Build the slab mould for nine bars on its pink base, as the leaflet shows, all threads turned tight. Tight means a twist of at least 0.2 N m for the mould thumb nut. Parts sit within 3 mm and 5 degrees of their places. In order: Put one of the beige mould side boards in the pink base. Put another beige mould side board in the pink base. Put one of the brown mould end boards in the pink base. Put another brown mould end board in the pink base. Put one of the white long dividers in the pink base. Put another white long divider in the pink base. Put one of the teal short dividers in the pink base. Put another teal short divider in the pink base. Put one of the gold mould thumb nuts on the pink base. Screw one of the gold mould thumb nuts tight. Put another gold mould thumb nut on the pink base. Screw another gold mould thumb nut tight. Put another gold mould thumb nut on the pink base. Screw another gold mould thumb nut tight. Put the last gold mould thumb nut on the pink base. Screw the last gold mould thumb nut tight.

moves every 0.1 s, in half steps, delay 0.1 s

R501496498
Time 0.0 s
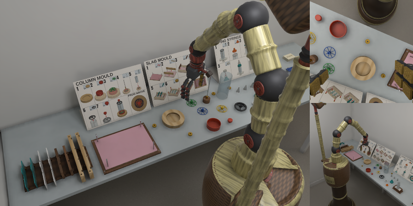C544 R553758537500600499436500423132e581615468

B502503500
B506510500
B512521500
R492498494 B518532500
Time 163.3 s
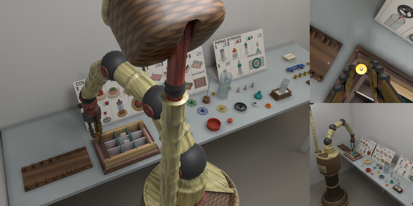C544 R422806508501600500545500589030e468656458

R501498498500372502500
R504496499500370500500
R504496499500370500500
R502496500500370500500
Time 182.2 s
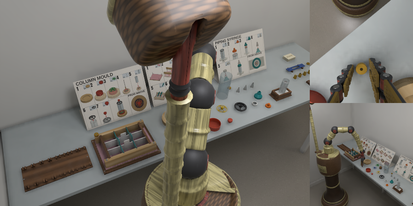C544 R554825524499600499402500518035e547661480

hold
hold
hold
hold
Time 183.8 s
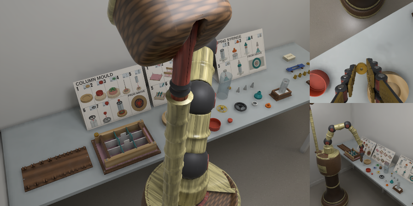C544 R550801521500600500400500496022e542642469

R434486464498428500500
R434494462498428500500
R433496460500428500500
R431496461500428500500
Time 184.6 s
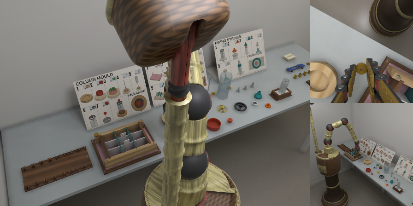C544 R523798508502600500450500414022e525635461

R432498463500430500500
R432496463500428500500
R433498460500428500500
R434498462499428502500
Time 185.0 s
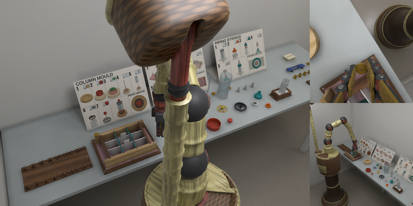C544 R509798501502600500497500400022e517633458

R432498463499430502500
R432496463499428502500
R432496463498428500500
R432496463498428500500
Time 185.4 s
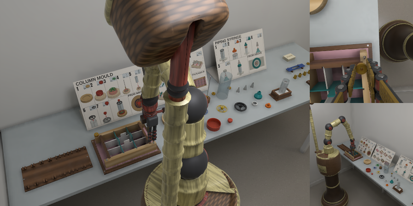C544 R495798494502600500546499411022e508633454

R432496463500430502500
R434496462500430502500
R434496462499428502500
R432496463499428502500
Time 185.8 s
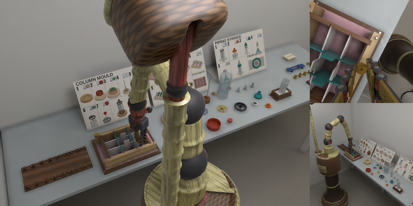C544 R481798487502600501583499444022e500632450

R432498465499428502500
R432498465499428502500
R434496464498428500500
R434496462498430500500
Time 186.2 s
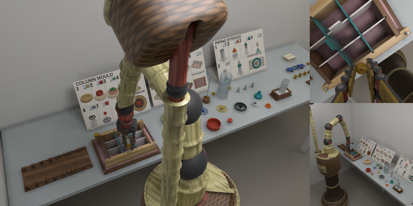C544 R467798480501600500600499491022e492632445

R432496463499430502500
R430498463499430502500
R425498462499438502500
R423500461499448502500
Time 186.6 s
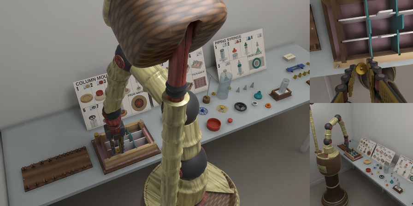C544 R451798472502600500589499545022e481634439

R443514468499468502500
R469528481499486502500
R490524492
hold
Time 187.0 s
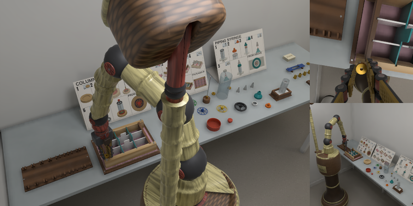C544 R441801466501600500579499562022e476637438

hold
R504496501500500500500
hold
hold
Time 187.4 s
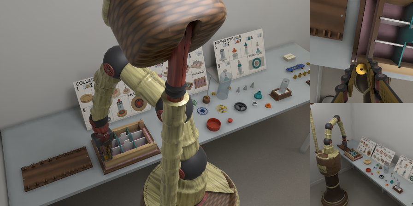C544 R441802466500600500579500562022e475638438

R500500500
R500502500502502500500
R502504500
R502504500
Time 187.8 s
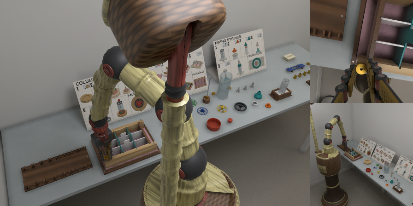C544 R440803466501600500579499562022e474638438

R504504499
R502502500
R504504499
R504506499
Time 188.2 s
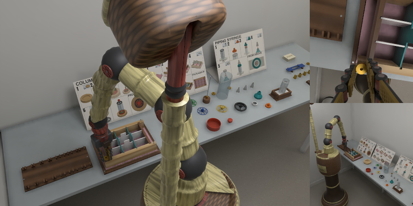C544 R440804466501600501579499561022e474639438

hold
hold
R504498499
R504490499
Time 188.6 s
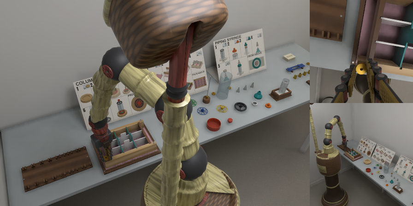C544 R440804466501600501579499561022e473639438

R504488499
hold
hold
hold
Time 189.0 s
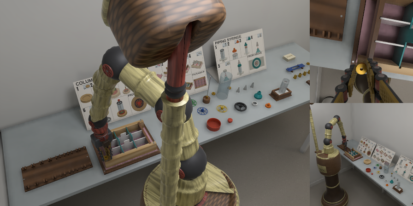C544 R440803466501600500579499561022e474638438

R502496501
hold
hold
R504496501
hold
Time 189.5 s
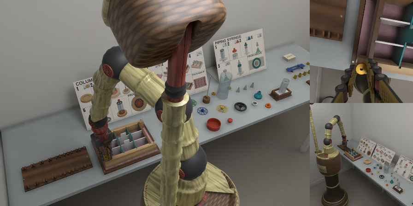C544 R440803466501600500579499561022e474638438

R504496501
hold
R502496501
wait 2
R504500499
R504502499
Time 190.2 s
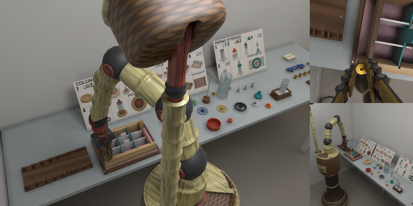C544 R440802467501600500579499561022e475638438

R504504499
R502502501
R502502501
R502502501
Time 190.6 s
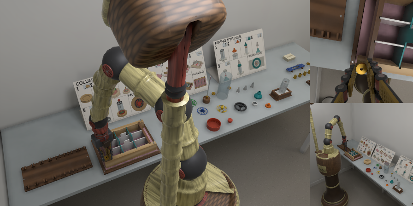C544 R441804466501600500579499561022e474639438

R504504499
R504504499
hold
hold
